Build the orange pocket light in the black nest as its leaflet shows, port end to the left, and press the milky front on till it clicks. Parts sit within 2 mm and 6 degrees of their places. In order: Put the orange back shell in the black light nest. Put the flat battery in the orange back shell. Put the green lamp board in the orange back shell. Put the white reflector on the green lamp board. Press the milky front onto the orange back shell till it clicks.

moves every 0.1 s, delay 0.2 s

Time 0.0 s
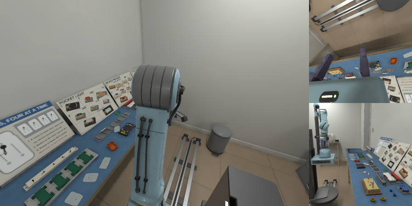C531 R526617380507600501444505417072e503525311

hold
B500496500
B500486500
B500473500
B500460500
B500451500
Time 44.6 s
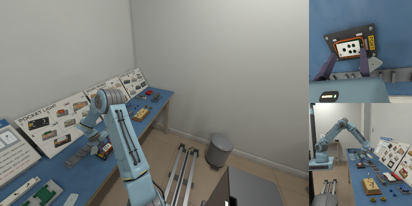C531 R417663372527596491455504411061e456558351

R499500498498501501500
hold
R500500498
hold
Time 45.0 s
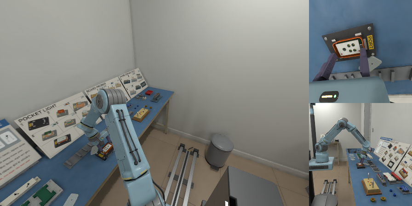C531 R416663371526596488454501411061e457558352

R499500499
R500500499
hold
R500500499
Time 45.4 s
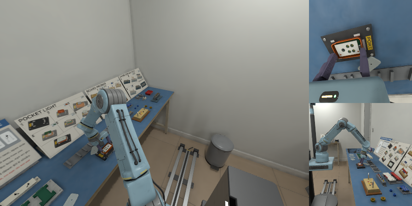C531 R416663370525596487454501411061e457558352

hold
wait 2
R500495500500499500500
R500490500500497500490
R499487500499490500500
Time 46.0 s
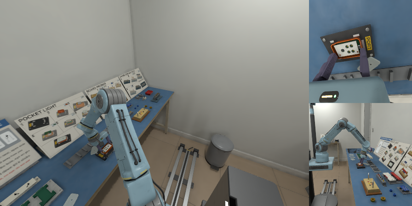C531 R416663370525596488454501411061e457558352

R499488500498481499500
R499493500498473498500
R498498501498468498500e498500499
R498500502498466498500
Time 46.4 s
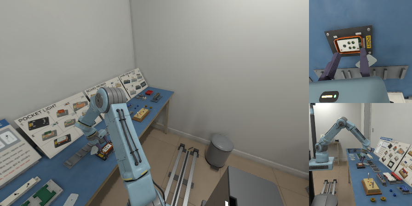C531 R416658370528596490468499405051e458555350

R498500503498465498500
R497499504499465497500
R497499505500466497500
R496499505500466497500
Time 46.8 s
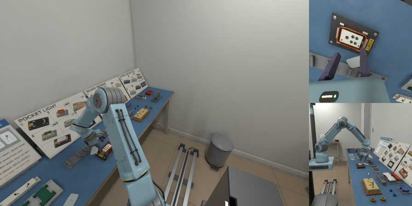C531 R415658371532595501511497401051e456555349

R495499505500466497500e500498497
R495500506500466497500
R495500507500466497500
R493499507501466497500
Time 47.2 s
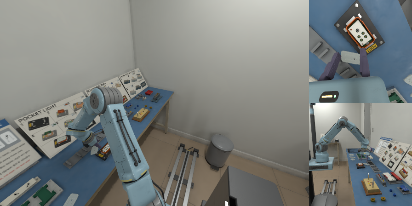C531 R413657373531593519564494424051e455554347

R492499507502466498500
R491499507502466498500
R491500507502466498500e507497501
R491501507502469498500
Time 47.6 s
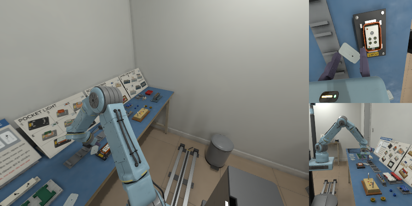C531 R410657376521592534593491465051e456552345

R491501506502471499500
R491502504502477499500
R494503503501484500500
R497503502501491500500
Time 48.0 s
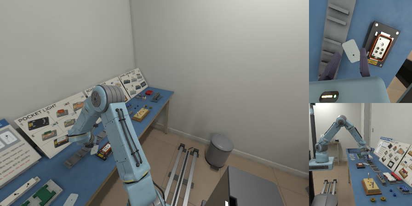C531 R406657379505590543599488512051e458551345

R499501501500495500500
R499500500500498500500
hold
hold
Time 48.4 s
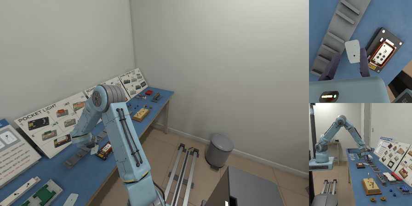C531 R405658380498589545595487529051e459551346

hold
hold
R499506499
R499511498499500499500
R500516498
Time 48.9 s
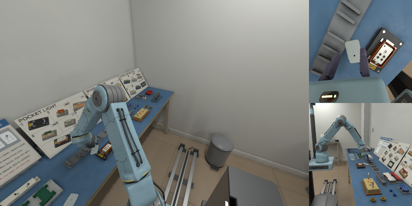C531 R405658380498589545595487529051e459551345

R502516499e496510508
R502515499
R501511499
R501506499
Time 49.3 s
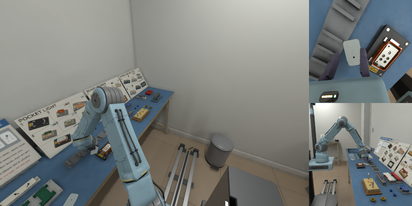C531 R405664379499590544595487529051e456555348

R501503499
R500501500
hold
R500500500
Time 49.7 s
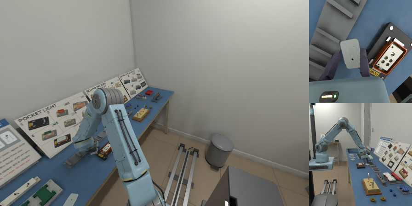C531 R405667379499590544595487529051e455556349

R500500500500499500486
R500500500
hold
hold
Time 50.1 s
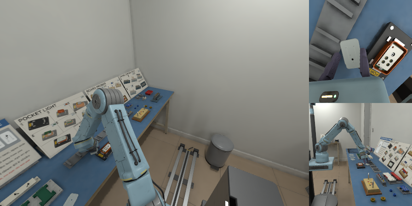C531 R405667379499590544595487530051e455556349

hold
hold
R500500500500500500490
hold
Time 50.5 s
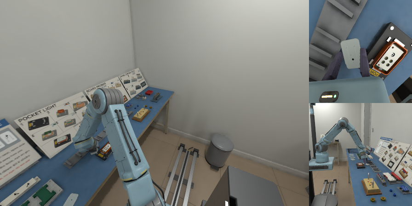C531 R405667379499590544594487530044e455556349

hold
hold
hold
R500494500
R501486500500498499500
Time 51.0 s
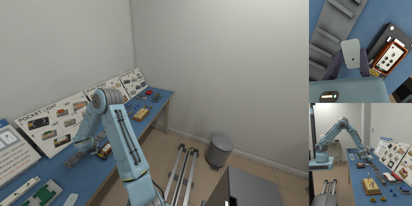C531 R405667379498590544594487530044e455556349

R502477501502492498500
R504473503503484496500
R505479504505477495500
R505490504506472495500e514489495
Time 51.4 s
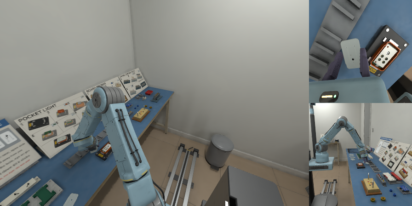C531 R405662379497589545593485535044e458553346

R505497504506470496500e515493500
R505498504505469498500e517494502
R505499503505469500500e520496504
R505500502504468501500e525499509
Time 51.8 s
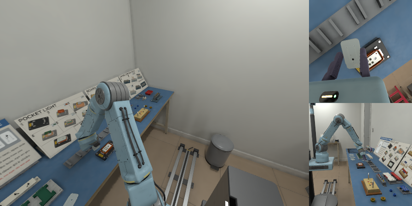C531 R407656380487587548575476562044e464547344

R505500501502467501500e530502513
R505500501500466501500e533505516
R504501501497465502500e531507515
R504501500495465502500e523507512
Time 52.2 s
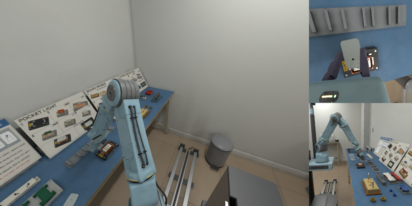C531 R410655381463584540532471590044e474546347

R504501499494465501500
R503501499493467500500
R502502499492466498500
R503502497492466497500
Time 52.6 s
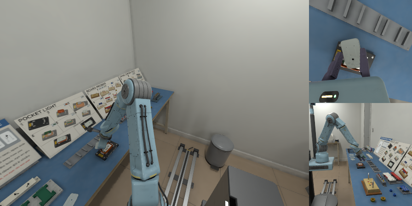C531 R411656381448584515489476596044e484549352

R504502496492466496500
R504504496492466494500e473515509
R504505496493468493500e464513504
R502505496495474494500e466512501
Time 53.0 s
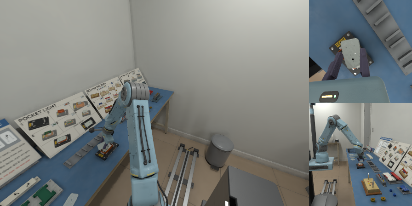C531 R414656379454585475437489577044e481554356

R502505497496483496500e478510501
R500503498498491498500
R500502499499496499500
hold
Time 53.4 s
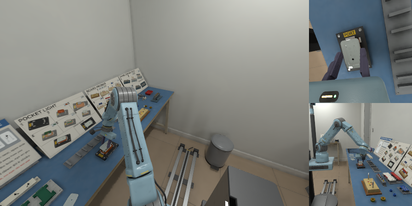C531 R416658378475585454412500548044e468559358

hold
hold
hold
hold
hold
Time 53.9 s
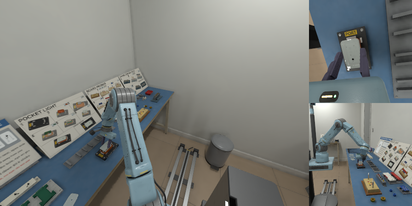C531 R416659378478585452410502545044e467560358

hold
R501504499500499501500
R501507498
R501507499
R500504500
R500503500
R500503500e495500498
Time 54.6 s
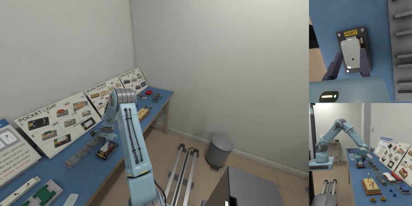C531 R416661377477585452410501544044e467561359

R500503500e493500497
R500504500e494500498
R500506500
R500508500
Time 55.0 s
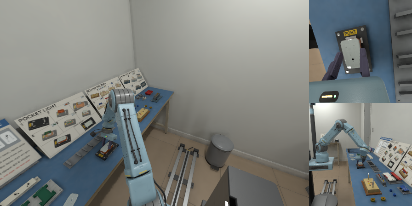C531 R416662377478585452410501544044e465561358

R500509500
R500510500
hold
hold
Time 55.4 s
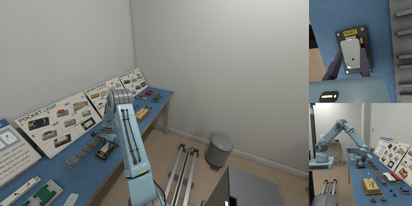C531 R416663378478584451410502544044e464561359

R500506500
R500503499
R500502499
R500500500501500501510
R500500500500500500509
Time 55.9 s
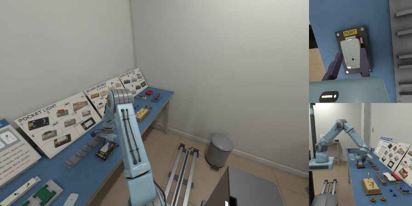C531 R416662377478585452410501544044e464561358

R500500500500500500500
hold
hold
R499499500
R498498500
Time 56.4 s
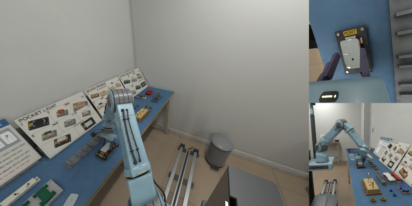C531 R416662377477585452410501544053e465561358

R498495500
R499492500500500500505
R501482498
R504472496500500500510
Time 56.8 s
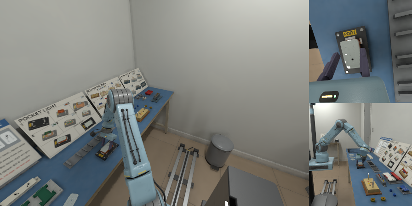C531 R416661377477585452410501544053e465560358

R508465491
R510463488500500500504
R511467486
R511474487
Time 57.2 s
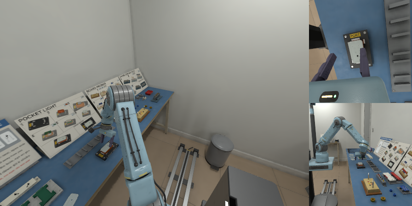C531 R417652376477585452410501544064e467553352

R508484491
R504492495
R501497498
hold
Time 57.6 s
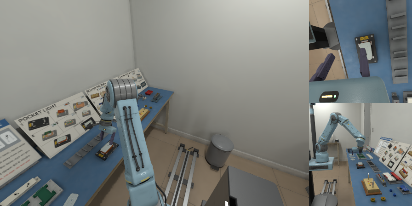C531 R421639371477585452410501544068e472544344

hold
hold
hold
hold
